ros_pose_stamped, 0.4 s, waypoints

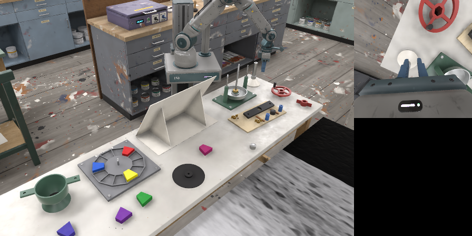R 178 482 129, 0 0 -100, 96 -29 0, 22. Base. Camera 1821 -207 952, -81 7 -58, 9 100 0
pose: {position: {x: 0.1780, y: 0.4819, z: 0.1286}, orientation: {x: 0.804, y: 0.594, z: 0.001, w: 0.001}}
gripper: {position: 0.0219}
base: {forward: 0.0000, left: 0.0000, turn_left: 0.000}

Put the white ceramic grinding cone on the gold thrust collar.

pose: {position: {x: 0.1717, y: 0.4809, z: 0.1296}, orientation: {x: 0.804, y: 0.594, z: 0.003, w: 0.004}}
gripper: {position: 0.0400}
base: {forward: 0.0007, left: 0.0000, turn_left: -0.001}
